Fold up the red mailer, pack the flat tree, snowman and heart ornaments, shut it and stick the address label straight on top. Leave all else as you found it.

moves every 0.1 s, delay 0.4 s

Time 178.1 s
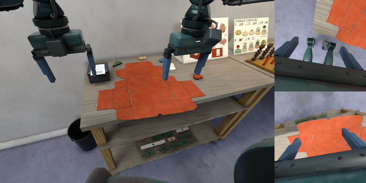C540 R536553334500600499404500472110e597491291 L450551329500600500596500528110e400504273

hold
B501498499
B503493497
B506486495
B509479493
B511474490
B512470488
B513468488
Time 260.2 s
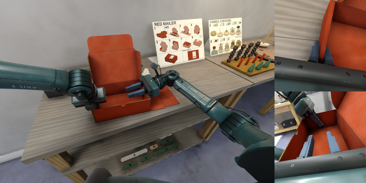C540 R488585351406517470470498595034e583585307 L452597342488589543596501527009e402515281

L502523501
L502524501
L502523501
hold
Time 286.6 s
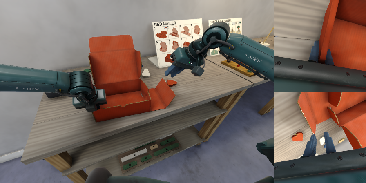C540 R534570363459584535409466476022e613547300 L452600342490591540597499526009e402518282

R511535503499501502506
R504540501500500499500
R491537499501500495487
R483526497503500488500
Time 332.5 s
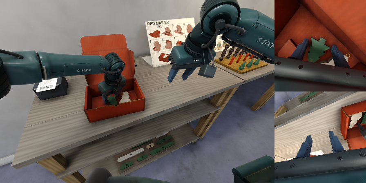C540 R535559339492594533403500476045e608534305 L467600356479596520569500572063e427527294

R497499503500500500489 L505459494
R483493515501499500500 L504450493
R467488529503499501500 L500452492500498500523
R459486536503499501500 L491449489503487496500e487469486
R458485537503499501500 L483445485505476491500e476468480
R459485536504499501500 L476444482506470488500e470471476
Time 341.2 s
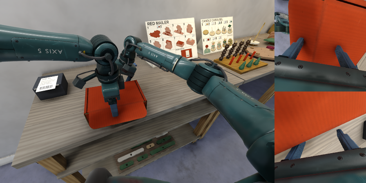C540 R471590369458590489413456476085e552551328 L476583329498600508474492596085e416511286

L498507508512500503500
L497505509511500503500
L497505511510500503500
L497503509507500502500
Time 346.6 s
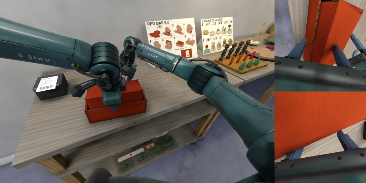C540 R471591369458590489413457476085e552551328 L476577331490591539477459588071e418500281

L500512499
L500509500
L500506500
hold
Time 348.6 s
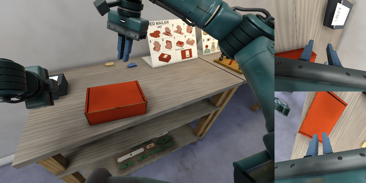C540 R488543344483598499420486558007e564518325 L419570334475569568477427565036e379508250

R521534532495523492500
R513520519498514495500
R504507506500505498500
L500500500
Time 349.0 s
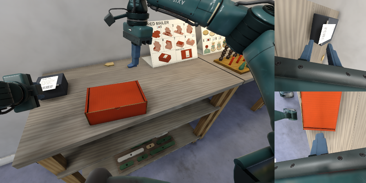C540 R499554355496600494453504588000e565517324 L401576342470557576478418553036e372522246

hold
L499501501
L496507506
L493513512
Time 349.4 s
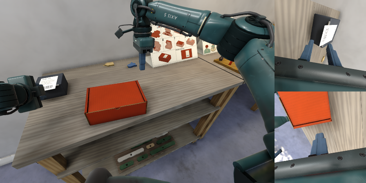C540 R504563363503599489475511596000e563521326 L401578343470557576479418553036e372522247

L492512515
L493508514
L495504513
L495502513
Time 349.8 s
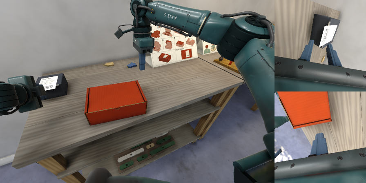C540 R504563363503599490474511596000e563521326 L400578344470557576479418553036e372523247

L495501513
L495500512
L497500507
hold
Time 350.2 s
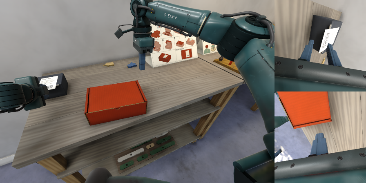C540 R504563363503599490474511596000e563521326 L397583351469557576479418553036e374525251

L500500500
L500500500500500500465
hold
hold
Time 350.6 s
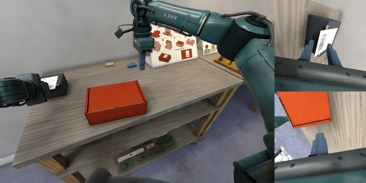C540 R504563363503599490474511596000e563521326 L395583355470557576478418553036e375525254

hold
hold
hold
L500509499
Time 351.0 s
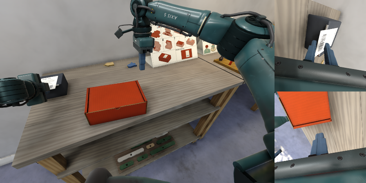C540 R504563363503599490474511596000e563521326 L395583355470557576478418553018e375525254

L501507496
L502501493e501493498
L504494490
L505486487
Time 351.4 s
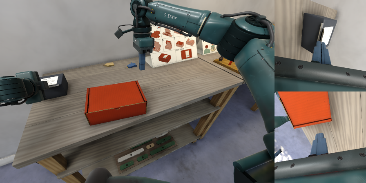C540 R504563363503599490474510596000e563521326 L395580356469554578480416550000e374525254

L505480487
L506478486
L506476485
L506476484
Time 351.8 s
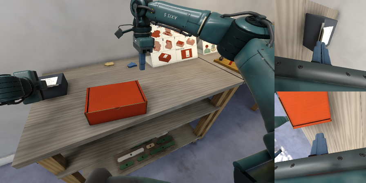C540 R504563363503599490474511596000e563521326 L396578353469556577479417552000e374523252

L507475482e498489485
L508474481e499488485
L505483488
L501495496
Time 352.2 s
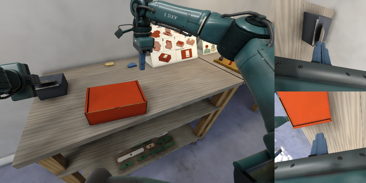C540 R504563363503599490474511596000e563521326 L399568347470557576479418553000e373519246

hold
hold
L525497500500501501500
L550494500500502500500
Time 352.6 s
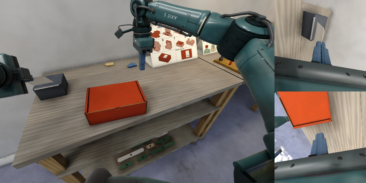C540 R504563363503599490474511596000e563521326 L401559341470557576478418553000e372515240

L560494500500503500500e523481535
L559495499500503500500e529479536
L558495499500503500500e531481535
L558496499500503500500e534484535
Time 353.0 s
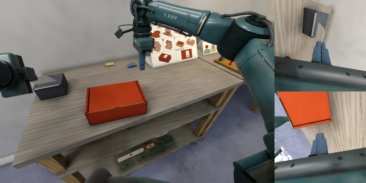C540 R504563363503599490474511596000e563521326 L409558340470557577479418553000e374514243

L557499500500503500500e537487534
L557501501
L555503501500502500500
L554504501500503500500
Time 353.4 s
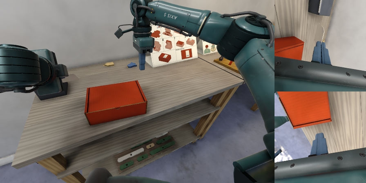C540 R504563363503599490474511596000e563521326 L435556340474557578482418554000e385505258

L554505501500503499500
L550504501500503499500e542498520
L531502501500502500500
L510501500
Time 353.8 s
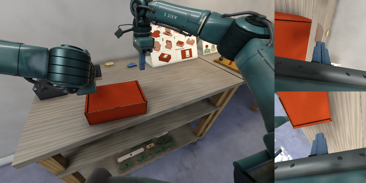C540 R504563363503599490474511596000e563521326 L459556340476557579484418555000e403501273

hold
hold
L499508503
L498517505
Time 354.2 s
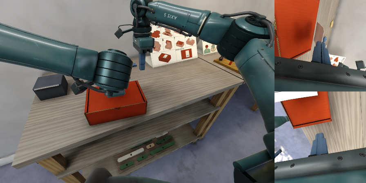C540 R504563363503599490474511596000e563521326 L476558341478557579485418555000e419501282

L499519501
R497501499 L501515496
R480505491 L502514492
R461511483 L502514491
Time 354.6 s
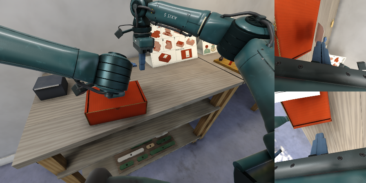C540 R504563363503599490474511596000e563521326 L476560342479557579485418555000e419501283

R453514480 L502514491
R454515480 L503515491
R461519482 L502516492
R470524484 L501515494
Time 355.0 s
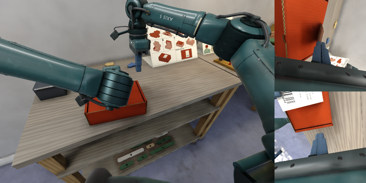C540 R498565361503599490474511596000e561521326 L477567340479557579485418555000e420505285

R479527487 L502516495
R487525492 L501516496
R494520496 L501510498
R498514498 L500503499500500500513
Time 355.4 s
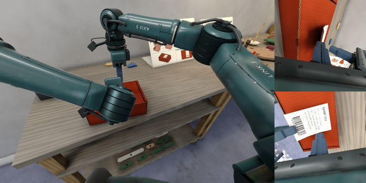C540 R481571353503599490474511596000e547524327 L478573336479557579485418555000e423508287

R500508499 L500500500
hold
hold
hold
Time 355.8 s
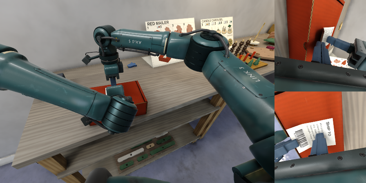C540 R475583349503599490474511596000e543529327 L478579335479557579485418555000e424511289

hold
L501498490
R501503500 L500494480500500500540
R501498501 L489487478500500500540
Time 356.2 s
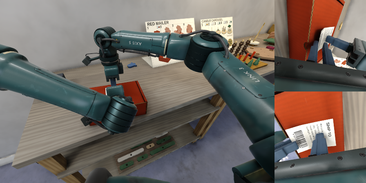C540 R475583349503600490474510596000e543530327 L478579335479557579485418555013e424511289

R501492499501500500540 L475480481499500500540e473481482
R502493493507500502500e513488499 L467475486499500500540e464479475
R503497487512500503500 L464471491500500500540e459481470
R503501490509500503500 L463469496500500500540e458484465
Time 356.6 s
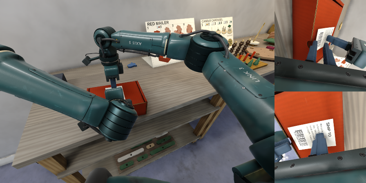C540 R475583349503599490474510596000e543530327 L478577329479557580485418555021e424510289

R501504497 L463468500500500500540
R500508501 L464467502500500500540
R500511500 L464467502500500501539
R500508499 L464467502
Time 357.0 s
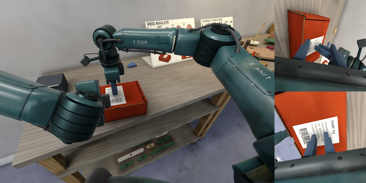C540 R476581345500600502474498597024e548526327 L463566324479557579485418555057e409502278

L465469502500499500500
R500501500 L479482502
R500495500499500500540 L493494501
R500493500500500500540
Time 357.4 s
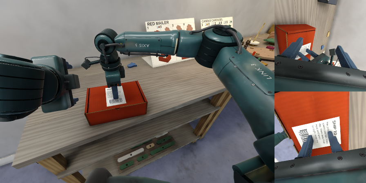C540 R476583345499600503474497597040e550526328 L447551324479557579486418556093e391499261

R501494500500500500540
R500499500500500500536
R500503500
R500508500
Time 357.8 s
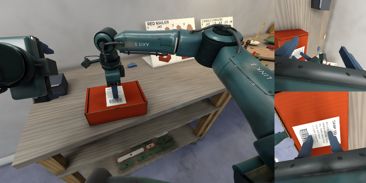C540 R476582345499600502474498597045e550526327 L439544324479558579485418556110e384500250

R500511500
R500509500
R500504500
R501491500
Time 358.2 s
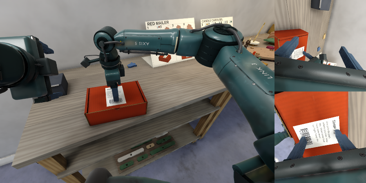C540 R476582345499600502474498597081e550526327 L439544324479557579485418555110e384500250

R505475499500500500524
R516466496
R527469493
R535474491
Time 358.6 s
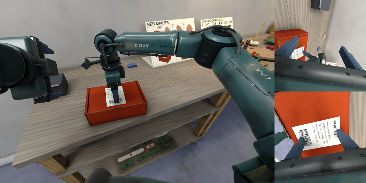C540 R476583345499600502474498597086e550527327 L439544324479557579485418555110e384500250

R538476490
R538477490
R535479491
R522487495
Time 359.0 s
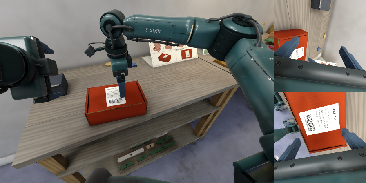C540 R485570343499600502474497597110e556521326 L439544324479557579485418555110e384500250

R508496498
hold
hold
hold
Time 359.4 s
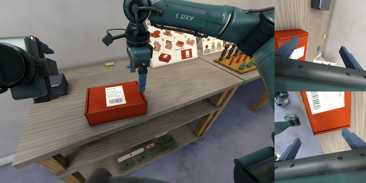C540 R500560339499600503474497597110e572518323 L439544324479557579485418555110e384500250

hold
hold
hold
hold
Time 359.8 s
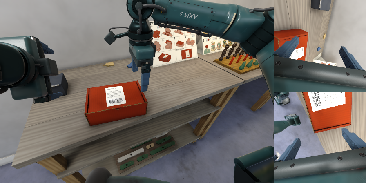C540 R501560339499600502474498597110e574517322 L439544324479557579485418555110e384500250

hold
hold
hold
hold
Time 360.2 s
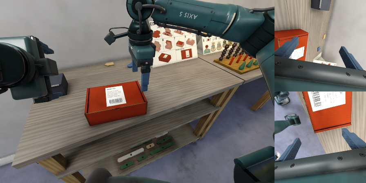C540 R501560339499600502474498597110e574517322 L439544324479557579485418555110e384500250

hold
hold
hold
hold
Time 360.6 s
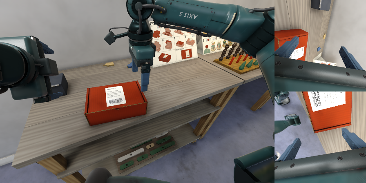C540 R501560339499600502474498597110e574517322 L439544324479557579485418555110e384500250

done
